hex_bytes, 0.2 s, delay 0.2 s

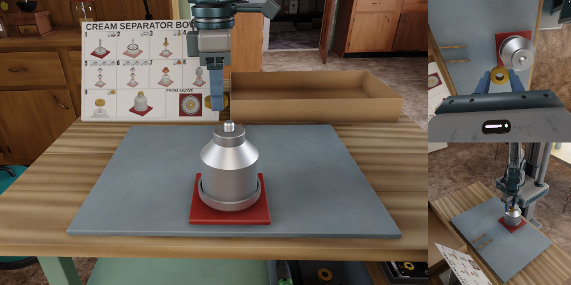R -1 199 507, 1 100 0, -2 0 -100, 40. Base. Camera 393, -1 50 87, 100 3 0

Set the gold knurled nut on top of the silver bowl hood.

7F591181981A804688BD3800800800
